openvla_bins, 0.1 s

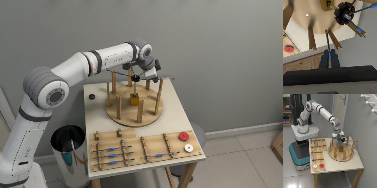R 62 -68 1067, 30 44 84, -17 -85 50, 7. Camera 880, 6 -72 -69

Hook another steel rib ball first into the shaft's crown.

127 121 137 131 127 129 0
